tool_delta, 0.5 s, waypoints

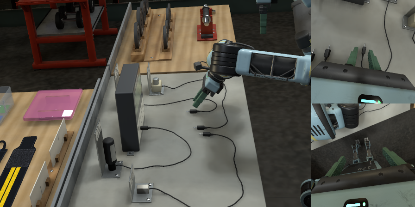R 319 638 1697, 0 100 0, 19 0 98, 110. L 78 929 1709, -58 81 6, 12 1 99, 31. Base. Camera 1831, -4 48 88, 100 8 0

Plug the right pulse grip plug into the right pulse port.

R500500500 L496504501499500501500 B500500500
